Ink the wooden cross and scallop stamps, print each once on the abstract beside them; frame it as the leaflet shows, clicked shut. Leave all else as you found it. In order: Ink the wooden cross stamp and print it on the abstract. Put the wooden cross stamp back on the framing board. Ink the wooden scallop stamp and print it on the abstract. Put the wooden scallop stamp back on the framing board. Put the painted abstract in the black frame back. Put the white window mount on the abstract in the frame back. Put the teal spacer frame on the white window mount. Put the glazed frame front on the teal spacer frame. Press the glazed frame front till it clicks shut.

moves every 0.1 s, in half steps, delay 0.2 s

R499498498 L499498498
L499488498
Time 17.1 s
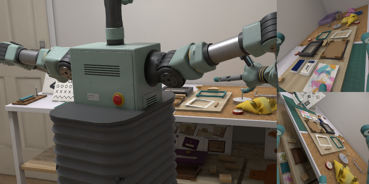C513 R587570614455514588589493546142t500418647i571541647m429541647e590522509 L464581720598510516517489402142t500582647i571459647m429459647e356545671

L499474498
L499456498
L498442497
L498438497
L499444498
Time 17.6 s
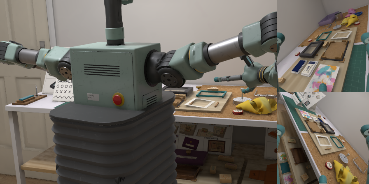C513 R587570614455514588589493546142t500418647i571541647m429541647e590522509 L464578720598510516517489402142t500582647i571459647m429459647e356544671

L499460498
hold
L499490498
hold
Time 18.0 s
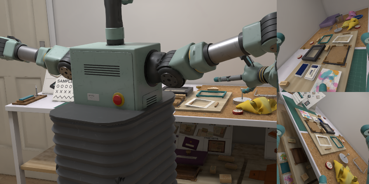C513 R587570614455514588589493546142t500418647i571541647m429541647e590522509 L464570720598510516517489402142t500582647i571459647m429459647e355539669

hold
hold
hold
L498496497
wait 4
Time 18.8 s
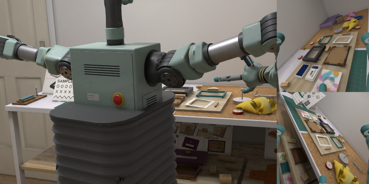C513 R587570614455514588589493546142t500418647i571541647m429541647e590522509 L464569720598510516517489402142t500582647i571459647m429459647e355538668

hold
R495498499502498499500
R489496497504494495500
R480496498508488493500e506516499
R472494496510484489500e507526496
R463496497513478487500e510534494
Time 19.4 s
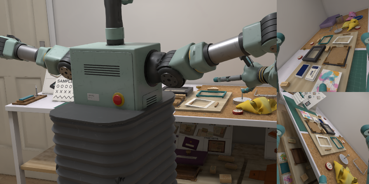C513 R586570614454514588588492547142t500418647i571541647m429541647e590522509 L464569720598510516517489402142t500582647i571459647m429459647e355538668

R455496494515472482500e512540497
R448500494517468478500e515546498
R442500493521462473500e519552500
R438504490524458469500e522556505
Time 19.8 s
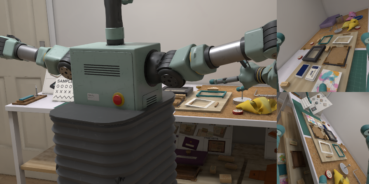C513 R580569614445512582580481557142t500418647i571541647m429541647e591526508 L464569719598510516517489402142t500582647i571459647m429459647e355538668

R436508490526454466500e526560512
R434514488526450461500e528562516
R437520489527448456500e531564521
R442526488528446450500e534560529
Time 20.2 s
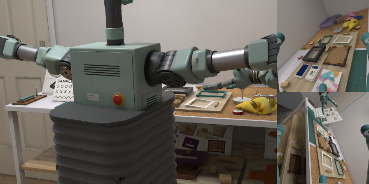C513 R569570612429513569561461569142t500418647i571541647m429541647e594535508 L464569720598510516517489402142t500582647i571459647m429459647e355538668

R450534490529444443500e538560540
R459540494530444438500e540556548
R471544501532444432500e541550557
R486546511531446428500
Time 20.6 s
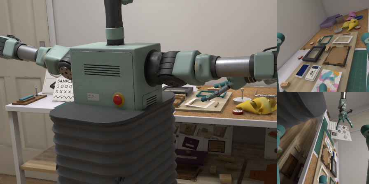C513 R560575610416525549524437574142t500418647i571541647m429541647e599545512 L464569719598510516517489402142t500582647i571459647m429459647e355538668

R502546520531448423500
R517542529531452419500e542522578
R532534542531456416500e539508581 Le500498500
R545524552532460413500e538496587
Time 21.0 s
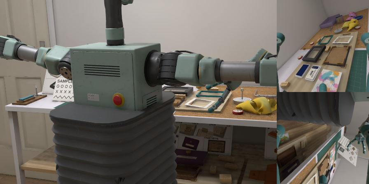C513 R558584611420552530475425561142t500418647i571541647m429541647e606552522 L464569720598510516517489402142t500582647i571459647m429459647e355538668

R556514562533462410500e535484589 Le501504502
R561502571533458408500e530472594
R559496572533454408500e526466594
R554494570532444409500e522460592
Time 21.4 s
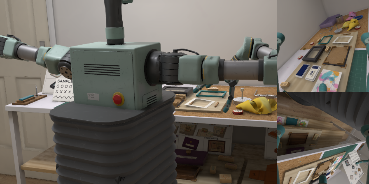C513 R566589620445580526430439538142t500418647i571541647m429541647e612552534 L464569720598510516517489402142t500582647i571459647m429459647e355537668

R547494567529436408500e517456590
R542492563524430408500e511452589
R537486562521428410500e505448586
R533480559517430415500e499446580
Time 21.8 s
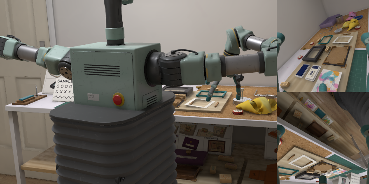C513 R575589631481594530402479503142t500418647i571541647m429541647e615547549 L464569720598510516517489402142t500582647i571459647m429459647e355538668

R528474555513434420500e496444570
R524468551509440425500
R518464545507446430500
R515462540505452439500
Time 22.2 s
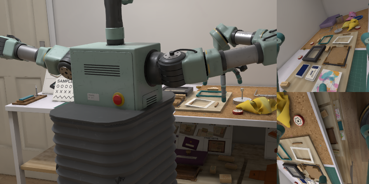C513 R582586641513592537410526465142t500418647i571541647m429541647e616538561 L464569720598510516517489402142t500582647i571459647m429459647e355538668

R512462535505460446500
R509466530503466454500
R504470523503474463500
R503476517501480471500
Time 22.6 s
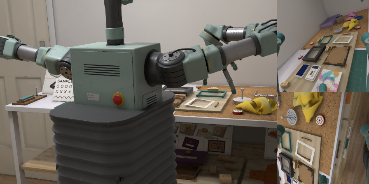C513 R585580649532583546436555445142t500418647i571541647m429541647e615531569 L464569720598510516517489402142t500582647i571459647m429459647e355538668

R502484508500488481500
R502490503
hold
hold
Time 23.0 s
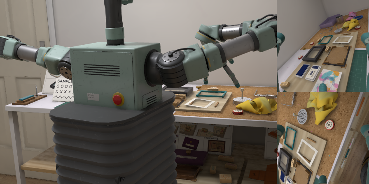C513 R586577652539577550452564440142t500418647i571541647m429541647e613526573 L464569720598510516517489402142t500582647i571459647m429459647e355538668

hold
hold
hold
R500496496
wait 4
B504505506
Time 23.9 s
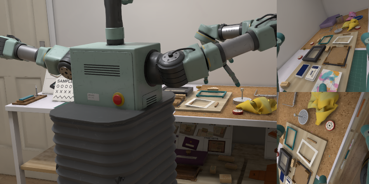C513 R586576652540577551453564439142t500418647i571541647m429541647e613526573 L464569720598510516517489402142t500582647i571459647m429459647e355538668

B511515519
B520528534
B527540547
B532548556
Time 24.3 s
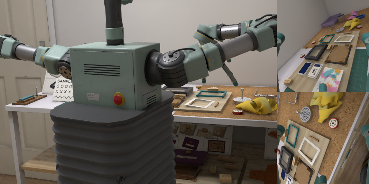C513 R583576658537577552455564438142t500418647i571541647m429541647e612526579 L459568722598510519521490403142t500582647i571459647m429459647e353538668

B534551560
B533549558
B529544552
B523535542
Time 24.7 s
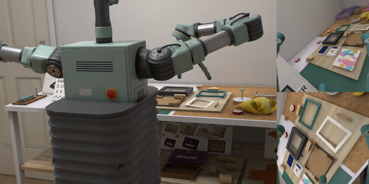C513 R558577697529577557465564431142t500418647i571541647m429541647e602526619 L426569741593510534535488407142t500582647i571459647m429459647e332538669

B515522528
B507509512
hold
hold
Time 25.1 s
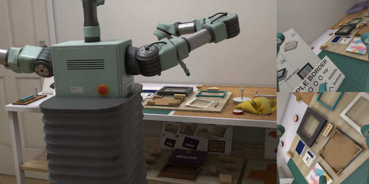C513 R539576719524577560473564428142t500418647i571541647m429541647e590526649 L403569748589510544545488411142t500582647i571459647m429459647e316537666

hold
hold
hold
hold
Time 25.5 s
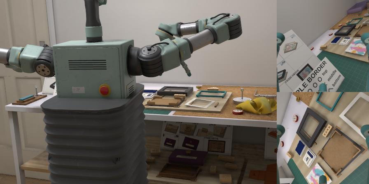C513 R541576717523577560472564428142t500418647i571541647m429541647e590526651 L405568747589510544545489411142t500582647i571459647m429459647e315538667

hold
hold
hold
hold
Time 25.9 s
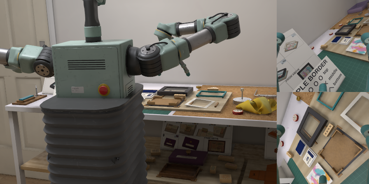C513 R540576718523577560473564428142t500418647i571541647m429541647e589526651 L404569748589510544545489411142t500582647i571459647m429459647e315538667

hold
R505514513t500505500i496498500m504498500
R509530529t500512500i490494500m510494500
R516550548t500512500i490494500m510494500
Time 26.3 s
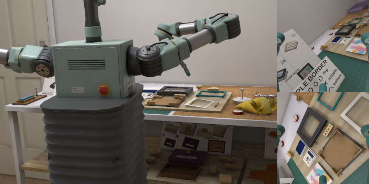C513 R540576718523577560473564428142t500418647i571541647m429541647e589526651 L404569748589510544545489411142t500582647i571459647m429459647e315538667

R518558557500498500500t500510500i491495500m509495500
R519564561t500506500i491495500m509495500
R519564561502498500500t500505500i491495500m509495500
R517564560t500505500i491495500m509495500
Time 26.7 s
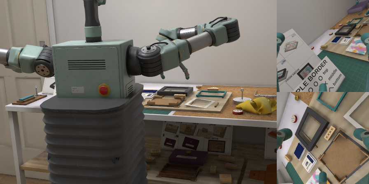C513 R543584726523577559473564428120t500432647i559534647m441534647e589530654 L404569748589510544545489411142t500582647i571459647m429459647e315538667

R518564555502498500500t500506500i491495500m509495500
R512562540t500507500i497498500m503498500
R507556521t500508500i497498500m503498500
R504538507t500500499e500522508
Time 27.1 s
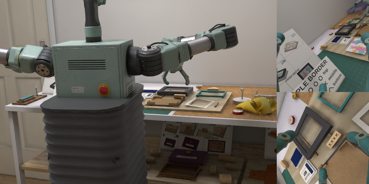C513 R545595736523577560473564428099t500439647i548528647m452528647e589538659 L404569748589510544545489411142t500582647i571459647m429459647e315538667

Rt500503500i489494499m511494499e499508504
Rt500500499i498499500m502499500
Rt500505500i498499500m502499500
Rt500504500
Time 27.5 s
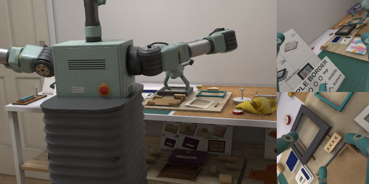C513 R546601738522577560474564428087t500443647i543525647m457525647e588542661 L404569748589510544545489411142t500582647i571459647m429459647e315538667

Rt500505501
Rt500503500i496498499m504497499
Rt500509499i488493498m512493498
Rt500501500i501500500m499500500
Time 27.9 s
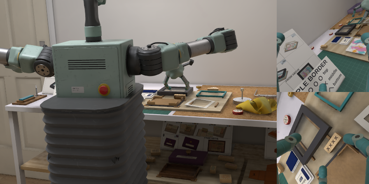C513 R546601738522577560474564428084t500449647i543525647m457525647e588542661 L404569748589510544545489411142t500582647i571459647m429459647e315538667

Ri504502500m496502500
hold
Rt500499500i503502500m497502500
hold
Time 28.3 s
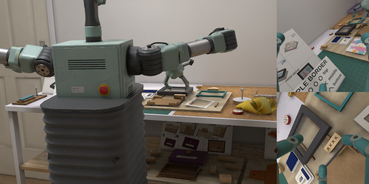C513 R546601738522577560474564428080t500451647i541524646m459523646e588542661 L404569748589510544545489411142t500582647i571459647m429459647e315538667

hold
R504510509
R509524520
R512538530
R513544534
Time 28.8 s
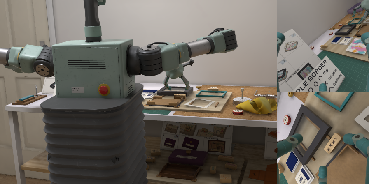C513 R546602738522577560474564428083t500451647i543525646m457525646e588542661 L404569748589510544545489411142t500582647i571459647m429459647e315538667

R511544526
R506540517
R503536505
R502530501
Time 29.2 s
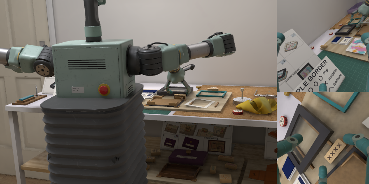C513 R548609744522577560474564428083t500451647i543525646m457525646e587546664 L404569748589510544545489411142t500582647i571459647m429459647e315538667

R501520498
R501510498
hold
Rt500504500i496498500m504498500
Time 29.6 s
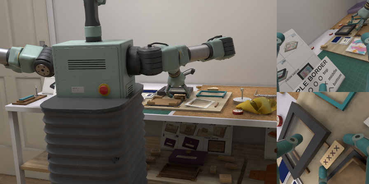C513 R548614744522577560474564428083t500451647i543525646m457525646e587550665 L404569748589510544545489411142t500582647i571459647m429459647e315538667

Rt500512500i490494500m511494500
Rt500512500i490494500
Rt500512500i490494500m510494500
Rt500513500i500501500m499500500
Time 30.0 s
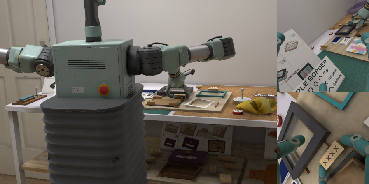C513 R548614744522577560474564428070t500458647i538522646m463521647e587550665 L404569748589510544545489411142t500582647i571459647m429459647e315538667

Rt500513500i501502500m499501500
Rt500513500i501502500
Rt500513500
Rt500502499i495497499m505498499
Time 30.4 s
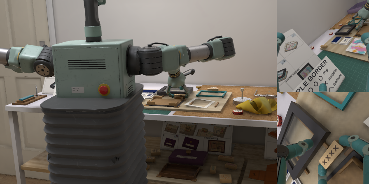C513 R548614744522577560474564428057t500473647i537521647m463520647e587550665 L404569748589510544545489411142t500582647i571459647m429459647e315538667

Rt500506496i485491496m516492496
Rt500513491i473485490m527485490
Rt500519488i467482485m533482485
Rt500514492
